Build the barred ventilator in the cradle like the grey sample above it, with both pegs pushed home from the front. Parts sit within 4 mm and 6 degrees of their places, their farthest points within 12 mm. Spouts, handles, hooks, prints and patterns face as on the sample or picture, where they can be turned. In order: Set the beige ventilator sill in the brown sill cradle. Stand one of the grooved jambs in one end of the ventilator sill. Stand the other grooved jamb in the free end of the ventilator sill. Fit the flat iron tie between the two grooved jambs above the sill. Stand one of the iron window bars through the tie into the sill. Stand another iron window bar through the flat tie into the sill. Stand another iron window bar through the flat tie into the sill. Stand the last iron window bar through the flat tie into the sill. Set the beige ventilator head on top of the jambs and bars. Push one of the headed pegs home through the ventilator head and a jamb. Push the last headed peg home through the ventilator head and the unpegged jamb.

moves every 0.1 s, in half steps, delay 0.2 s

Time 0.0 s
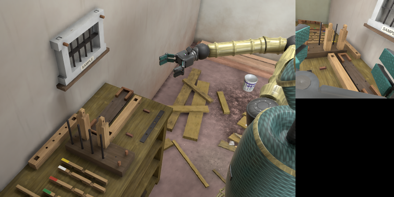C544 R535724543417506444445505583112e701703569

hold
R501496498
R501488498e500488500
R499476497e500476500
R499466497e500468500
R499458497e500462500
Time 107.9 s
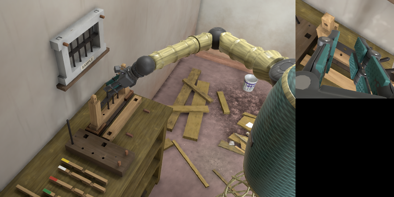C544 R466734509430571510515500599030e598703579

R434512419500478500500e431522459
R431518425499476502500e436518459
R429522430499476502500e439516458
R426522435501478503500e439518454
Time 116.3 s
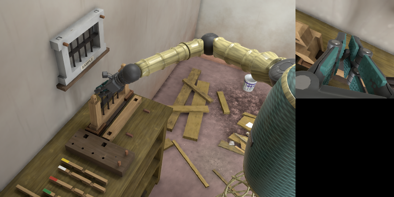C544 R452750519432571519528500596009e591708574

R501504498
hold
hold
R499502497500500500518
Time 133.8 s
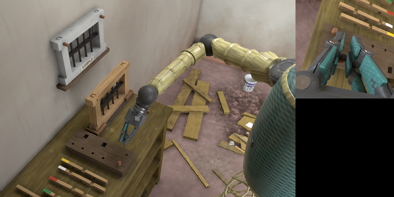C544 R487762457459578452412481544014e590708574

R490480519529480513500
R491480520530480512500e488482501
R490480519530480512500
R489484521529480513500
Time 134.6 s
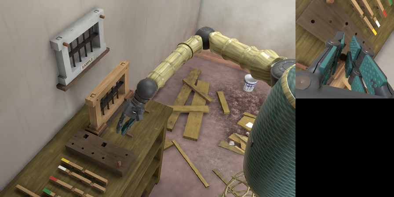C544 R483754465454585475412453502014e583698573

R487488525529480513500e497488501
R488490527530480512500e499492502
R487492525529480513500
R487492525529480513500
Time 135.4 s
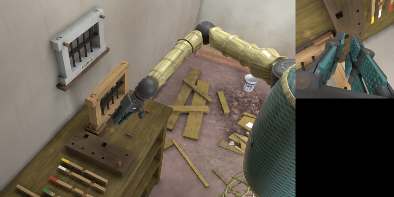C544 R477750477442581496429447454014e582692574

R487494525527482512500
R488494523526482511500e507496504
R489496521524484511500e509500505
R491498520520486509500
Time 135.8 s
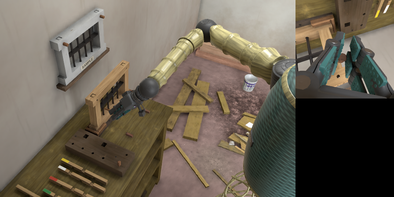C544 R474749483434575503442452434014e583689575

R491496518519488508500
R492496514517490507500
R493498512513492505500
R492498514509494505500
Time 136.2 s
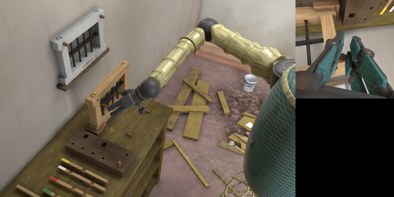C544 R472748487429570507453460421014e585688576

R492498516505496503500
R495498509
hold
hold
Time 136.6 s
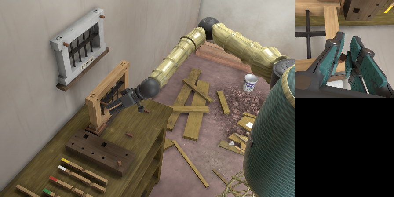C544 R470748491426567509458465416014e586687577

hold
hold
R492500502502500501500
R486500506501500503500
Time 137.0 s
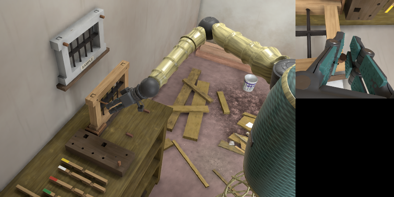C544 R470748491426567509458465416014e587687577

R484498505500500500500
R486496506
R486494506497502496500
R484494505497502494500e493502496
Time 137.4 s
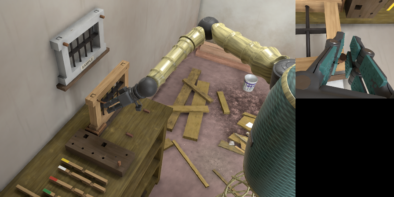C544 R467747492426567509459465416014e586687577

R482496504497502494500e489500494
R482496504497502494500e488498493
R481496506497502494500e490490497
R481496506497502494500e490490497
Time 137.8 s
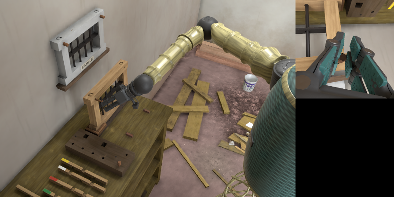C544 R464746493429569509456465417014e584686576

R480498507498502495500e488496493
R479500509498502495500
R476502510
R476506512
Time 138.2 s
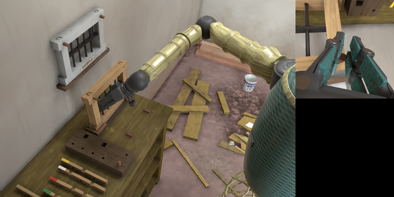C544 R461745494432573509453466419014e582685575

R479506509
R486506506
hold
hold
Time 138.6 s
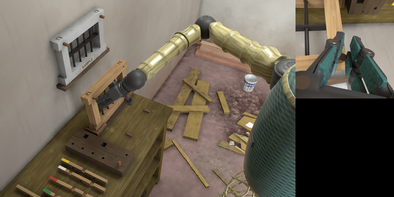C544 R458745496432573509452466419014e581684574

R485506508
R478508511
R474510511
R474510511
R474510511
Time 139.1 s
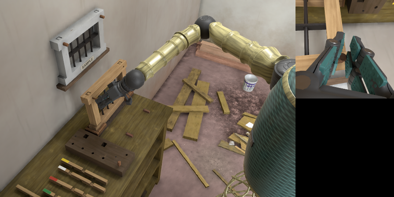C544 R457745497432573509452466419014e580684574

R473510513
R473510513
R473512513
hold
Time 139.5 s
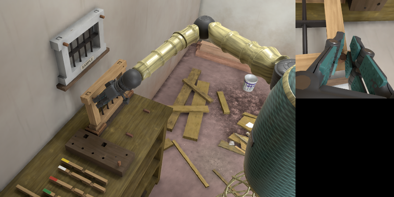C544 R453746498432573509452466419014e579684573

hold
hold
R478514511
R474516511
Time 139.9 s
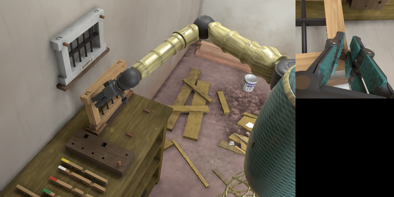C544 R452746499432573509452466419014e578684573

hold
hold
hold
R494508503e504506502
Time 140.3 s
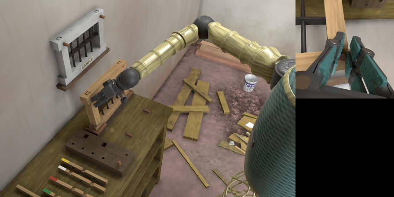C544 R451746499432573509452466419014e578684573

R503504499500498500500e509506505
R509506496503496504500e512508507
R514508494503494506500
R517508493502494508500
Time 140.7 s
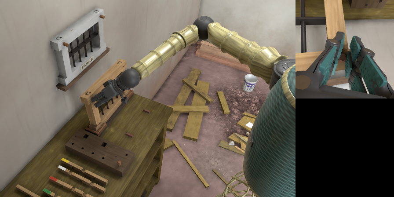C544 R452746499431572509453465419014e579684573

R517510493503494506500
R517510493503496506500
R517512493503496506500
R511516497503496504500
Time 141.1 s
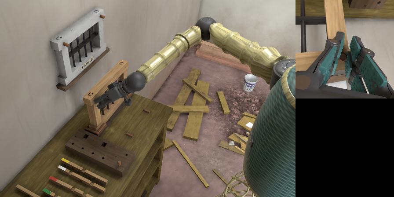C544 R456747498426567508459465416014e582686575

R504522500502496501500
R499522502
R497520501499500497500
R499512502
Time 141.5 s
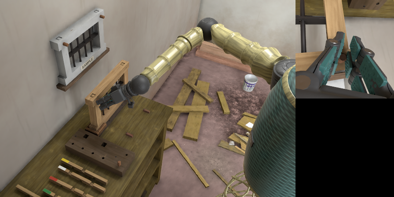C544 R458748497423563508463465414014e584688576

R502502501
R502500501
hold
hold
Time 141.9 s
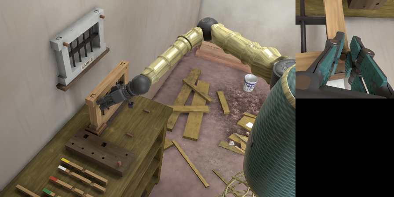C544 R458748497423564508462465414014e585687576

R502502501498500499519
hold
hold
hold
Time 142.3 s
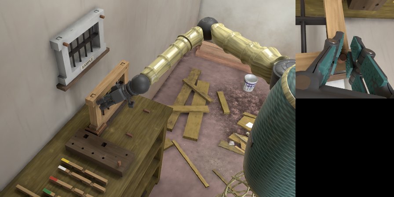C544 R458748497424564507462465414024e585687576

R499498497
hold
hold
hold
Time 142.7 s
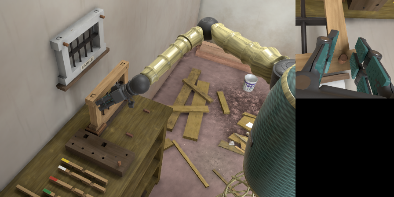C544 R458748497424564507462464415033e585687576

R519498490
R538498480500502500500e512508504
R551500473495504497500e517510507
R553504469488508493500e512508504
R543506471481514490500
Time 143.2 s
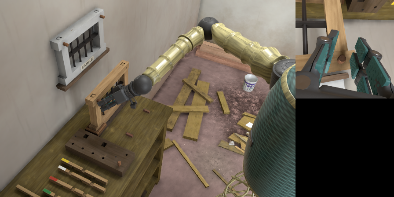C544 R462748495424564507462464415033e586687577

R531508471474518489500
R525508475473520488500
R523508474471520487500
R521510473471520487500
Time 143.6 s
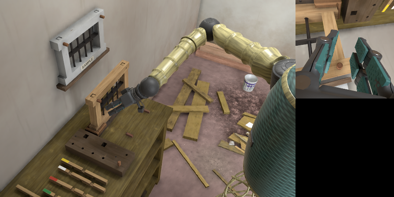C544 R471749489429570505452456424033e588689577

R520512472473520488500
R518514471474518486500e497518496
R517514468472518485500
R517514468471520487500
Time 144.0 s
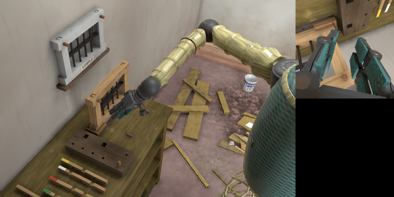C544 R476751484436577500437447443033e587690577

R514514469471520487500
R512514470471518487500
R512516470473518488500
R512518470473520488500
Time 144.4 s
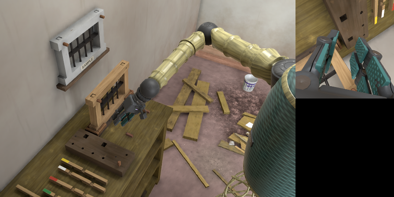C544 R480755477444582492424445465033e586694576

R510516469471520487500
R508516468471518487500e499524493
R506516467473518488500e501528494
R505518469473520488500
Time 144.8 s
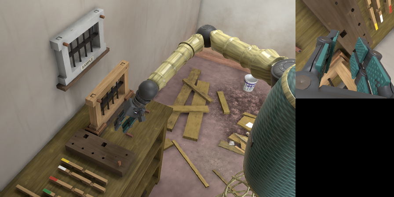C544 R482758471450585482416448489033e585697574

R505518469471520487500
R505518469471520487500
R504516471473518488500
R504516471473518488500
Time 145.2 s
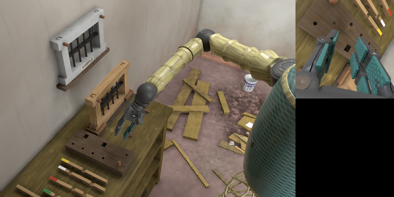C544 R483762464455584471411457512033e585703573

R503518470473520488500
R503518470470520488500e508534493
R503520470470520488500
R503518470473520488500
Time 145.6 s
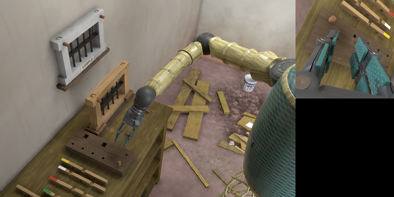C544 R484766458458581460410470533033e585707572

R503516470473518488500
R503518470474518489500
R501518473476516489500
R503516474483512493500
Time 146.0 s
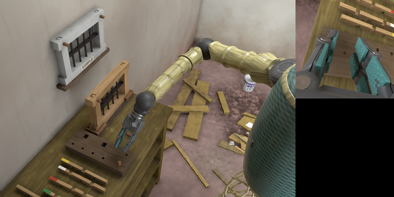C544 R485770451459576449414488550033e587714570

R502514476488508496500
R502508483
hold
hold
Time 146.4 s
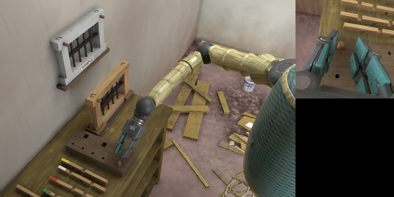C544 R485773446458571443419500559033e587719568

R500500500
R499502497e502508496
R494510490
R489518483
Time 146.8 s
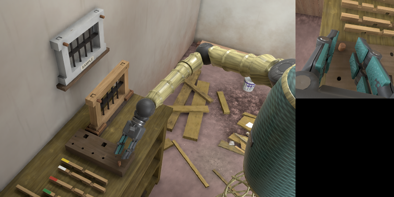C544 R485774445458571443420500559033e587719568

R485526478
R483528477
R486524479
R490518485
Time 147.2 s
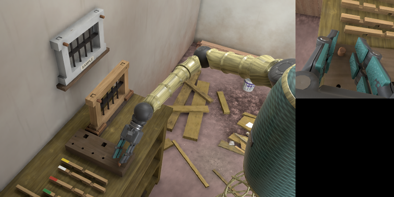C544 R482778441458571443419500559033e585723565

R494512490
hold
hold
R500498500500500500467
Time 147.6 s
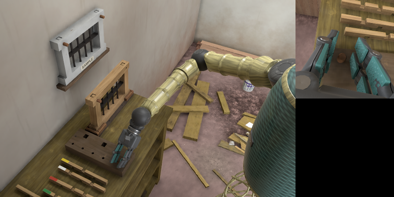C544 R480782439458571443419500559033e582725562

hold
hold
hold
hold
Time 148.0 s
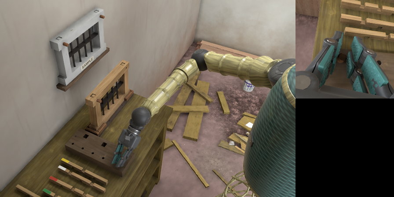C544 R480781439458570443419500559014e582725562

hold
R500480500e501498503
R500456500e499488506
R500436500e495476509
R501426503504498502500e492466511
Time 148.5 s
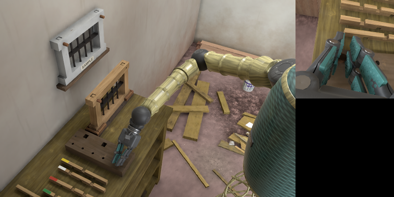C544 R480779439458571443419501559014e582725562

R505424516512490502500e491452518
R508424532520484504500e491440520
R509434543527478505500e495438522
R510446549528476506500
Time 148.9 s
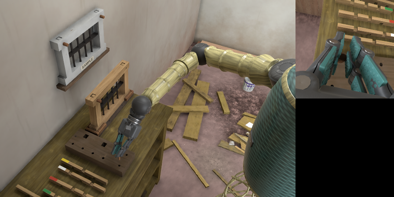C544 R481763441459573445417496556014e580718565

R510456553528476506500
R510462558530478507500
R513470561530478507500e513458518
R512474566531476505500e516464517
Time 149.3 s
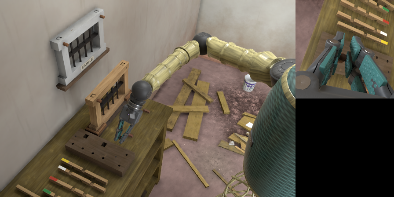C544 R483752452463581455410481539014e581705570

R512478566531476505500
R512482567530478507500
R512486567528478506500
R513488568528478506500
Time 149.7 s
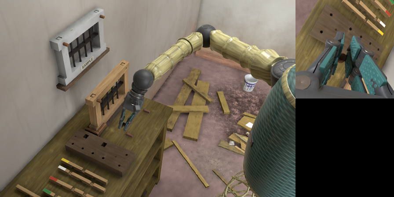C544 R486747466466588468406470517014e584696574

R513492568530476507500e531478519
R512494570530476507500e532480517
R513496568530478507500e529482513
R513496568530478507500e533482515
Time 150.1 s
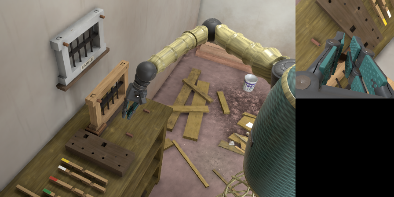C544 R488744482465592481407463493014e591690579

R513498568530478507500e536482517
R512500570528478506500e539484516
R513502568528478506500e540488515
R512502567530478507500e540488515
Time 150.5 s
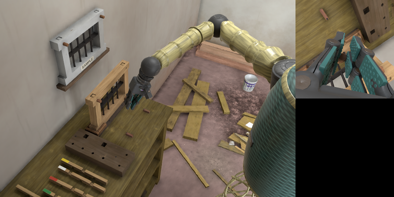C544 R491744497462592495413462470014e598686582

R512504567530478507500e541492513
R512502567530478507500
R512502570530478507500
R512504570530478507500
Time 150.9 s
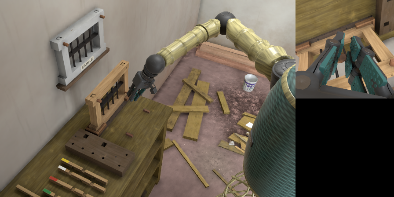C544 R494745512457590508422467448014e607683586

R513504568528478506500
R512504567528478506500
R512504567530478507500
R511504565528478508500
